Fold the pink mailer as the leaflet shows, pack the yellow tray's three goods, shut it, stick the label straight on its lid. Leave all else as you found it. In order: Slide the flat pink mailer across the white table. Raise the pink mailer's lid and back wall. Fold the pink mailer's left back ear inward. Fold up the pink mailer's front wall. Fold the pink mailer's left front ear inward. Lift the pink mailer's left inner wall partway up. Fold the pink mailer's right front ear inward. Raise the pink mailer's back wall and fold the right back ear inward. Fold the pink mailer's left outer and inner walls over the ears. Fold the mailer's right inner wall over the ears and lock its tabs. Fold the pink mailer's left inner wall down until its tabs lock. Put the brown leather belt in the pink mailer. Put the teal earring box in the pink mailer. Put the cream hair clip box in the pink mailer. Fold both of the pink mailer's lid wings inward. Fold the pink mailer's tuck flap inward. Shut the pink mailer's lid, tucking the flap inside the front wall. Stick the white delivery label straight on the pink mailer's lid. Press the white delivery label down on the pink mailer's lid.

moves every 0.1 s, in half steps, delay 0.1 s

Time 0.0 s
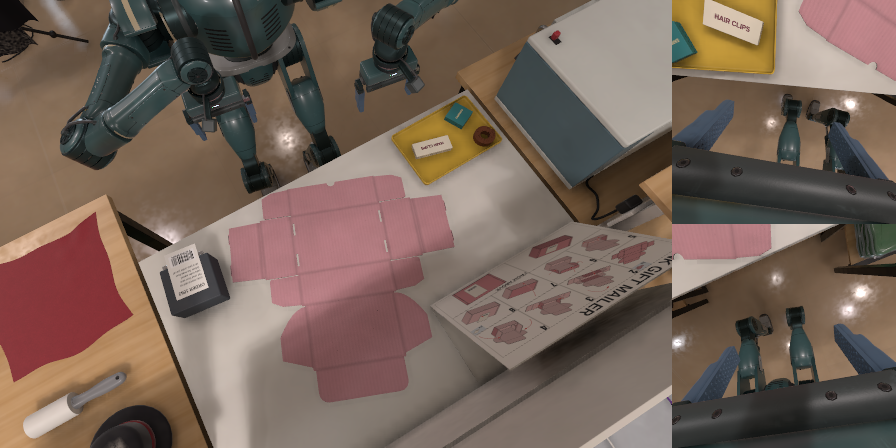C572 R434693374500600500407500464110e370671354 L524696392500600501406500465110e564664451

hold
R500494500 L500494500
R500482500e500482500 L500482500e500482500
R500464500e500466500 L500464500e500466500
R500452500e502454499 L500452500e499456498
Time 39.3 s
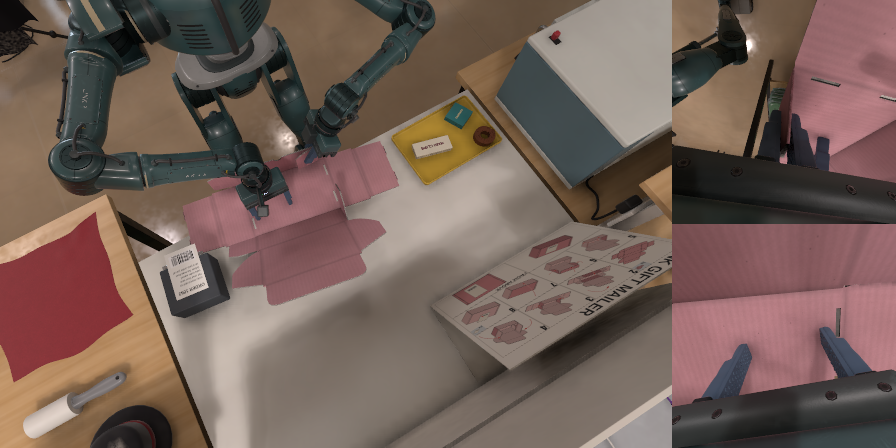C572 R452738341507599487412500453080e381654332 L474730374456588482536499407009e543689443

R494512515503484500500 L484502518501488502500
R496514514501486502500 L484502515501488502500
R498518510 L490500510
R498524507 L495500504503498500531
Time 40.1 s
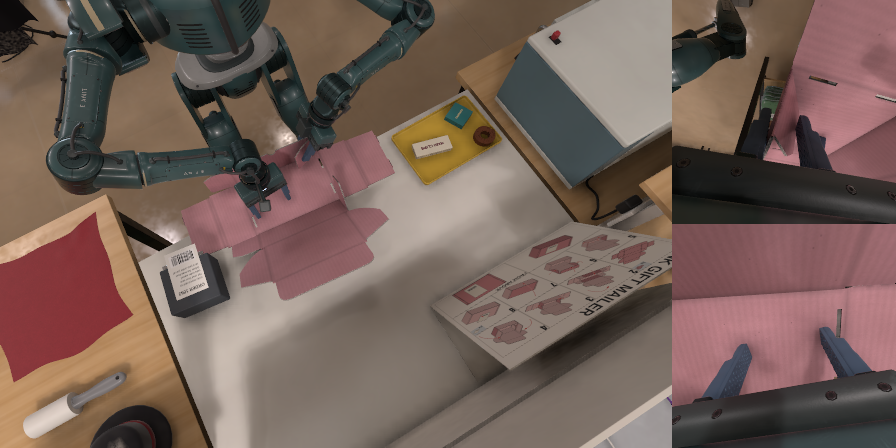C572 R451738343509599487416500445080e380654332 L473729376458588479544500410039e544690444

L528454500482522484500
L542426517466540471500
L553438537457550463500
L560470552454552460460e536446592
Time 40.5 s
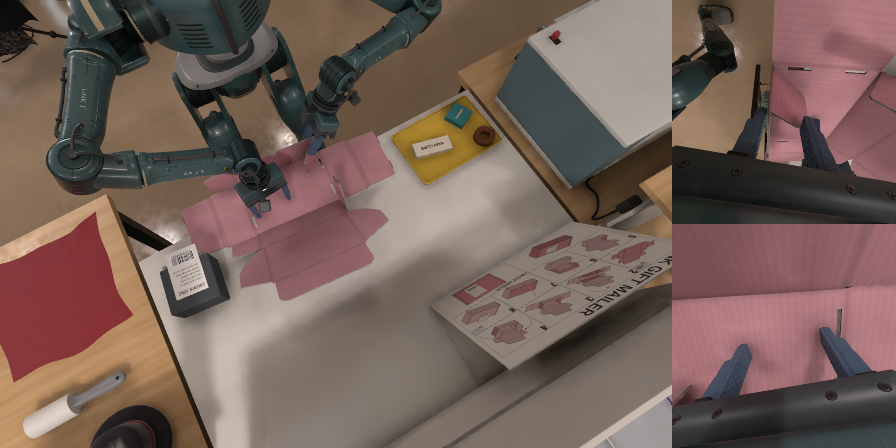C572 R451738343509599487416500446080e380654332 L482717381469589467513470406039e549682450

L563508568457554463500
L563530578462556469500
L562542573466560471500
L559542560468560470500
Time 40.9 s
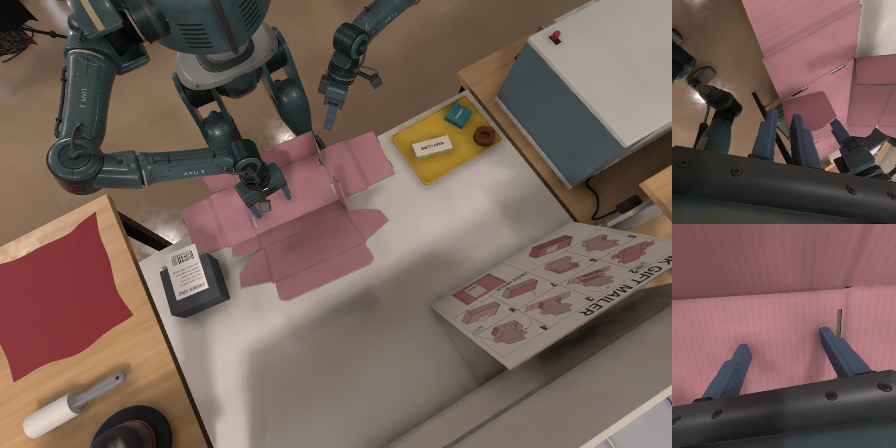C572 R451738343509599487416500446080e380654332 L495723396472585455467447422003e552670479

L553542540473556463500
L547542523476552455500
L544542513473548447500
L543540512467542444500
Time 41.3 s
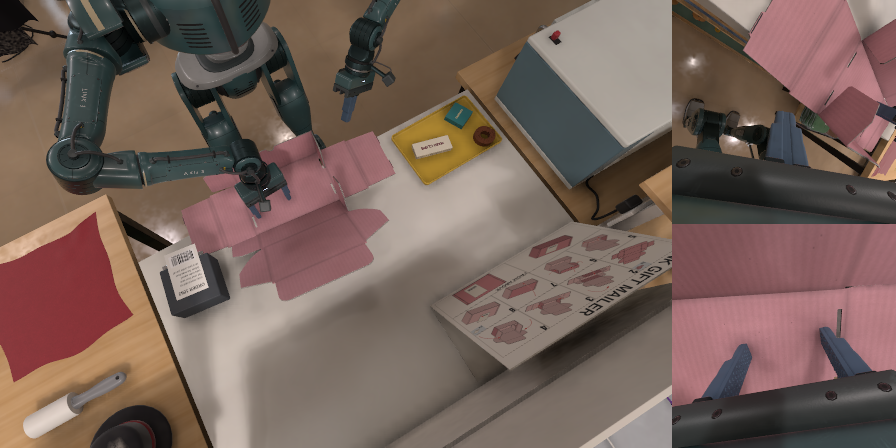C572 R451738343509599487416500446080e380654332 L503730401480583448431451448000e550663492

L536534509467532444500
L529526507470520450500
L527522504472514453500
L520516502477512462500
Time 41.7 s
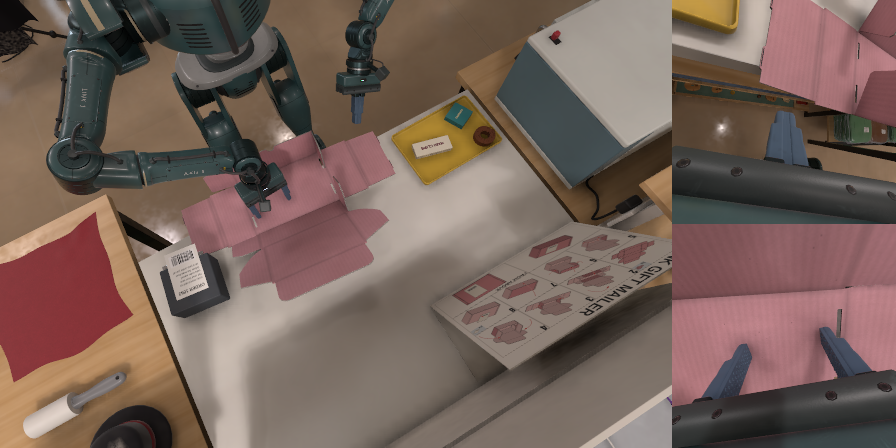C572 R451738343509599487416500446080e380654332 L510737403499574433408472471000e548663495

L510508500485506479500
hold
hold
hold
